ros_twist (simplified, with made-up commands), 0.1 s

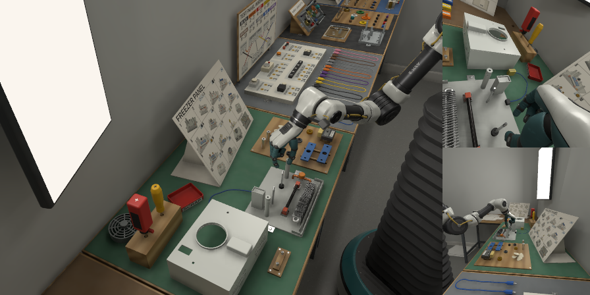R 542 -317 107, 4 13 -99, 96 -27 0, 16, tips 15 26 124, 15 69 126, 6 43 74, -10 40 66, -21 39 59. Base. Camera 1183 322 927, -41 -65 -64, -83 55 -3

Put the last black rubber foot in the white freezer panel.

twist: {linear: {x: -0.171, y: -0.170, z: 0.021}, angular: {x: -0.01, y: -0.01, z: -0.03}}
gripper: {position: 0.015}
thumb: {thumb_x: 0.000, thumb_y: 0.000, thumb_z: 0.000}
index: {index_x: 0.000, index_y: 0.000, index_z: 0.000}
middle: {middle_x: 0.000, middle_y: 0.000, middle_z: 0.000}
ring: {ring_x: 0.000, ring_y: 0.000, ring_z: 0.000}
little: {little_x: 0.000, little_y: 0.000, little_z: 0.000}
cmd_vel: {linear: {x: 0.000, y: 0.000}, angular: {z: 0.00}}
